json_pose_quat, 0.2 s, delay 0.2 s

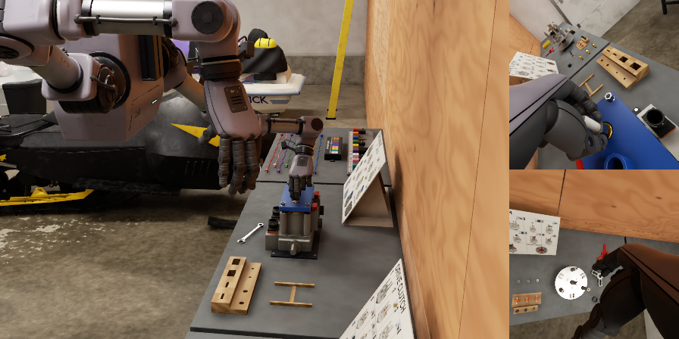R 377 -456 1452, -40 23 -89, 71 -54 -46, 96, tips 15 -12 123, 26 105 124, 5 106 125, -16 106 122, -40 102 103. L 402 524 999, 0 -1 -100, 11 99 -1, 20, tips 15 -29 124, 22 -65 126, 5 -62 124, -12 -42 57, -28 -40 51. Base. Camera 574 -1330 1753, -16 93 -33, 99 16 -2
{"right": {"position": [0.377, -0.456, 1.452], "rotation": [0.199, -0.867, -0.438, 0.129], "gripper": 0.096, "thumb": [0.015, -0.012, 0.123], "index": [0.026, 0.105, 0.124], "middle": [0.005, 0.106, 0.125], "ring": [-0.016, 0.106, 0.122], "little": [-0.040, 0.102, 0.103]}, "left": {"position": [0.402, 0.524, 0.999], "rotation": [0.001, 0.057, 0.998, -0.004], "gripper": 0.020, "thumb": [0.015, -0.029, 0.124], "index": [0.022, -0.065, 0.126], "middle": [0.005, -0.062, 0.124], "ring": [-0.012, -0.042, 0.057], "little": [-0.028, -0.040, 0.051]}, "base": [0.000, 0.000, 0.000]}

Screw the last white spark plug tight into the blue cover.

{"left": {"position": [0.402, 0.524, 0.998], "rotation": [-0.001, 0.035, 0.999, 0.001], "gripper": 0.028, "thumb": [0.015, -0.024, 0.124], "index": [0.022, -0.069, 0.126], "middle": [0.005, -0.068, 0.125], "ring": [-0.011, -0.040, 0.065], "little": [-0.027, -0.038, 0.058]}}
